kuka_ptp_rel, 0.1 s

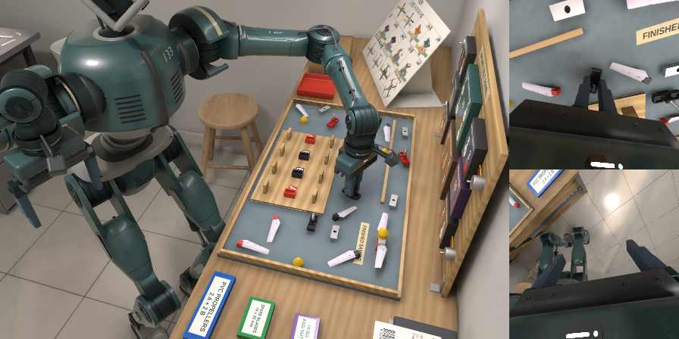R joints 132 78 -97 130 -60 110 -125, 280 -302 1059, 0 0 -100, 4 -100 0, 110. L joints 82 52 -93 89 85 -80 35, 499 294 809, 0 1 -100, -6 -100 -1, 15. Torso joints 325. Base. Camera 910 -468 1589, -54 54 -65, 73 69 -3

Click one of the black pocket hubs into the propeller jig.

L: GRIP(0.3)
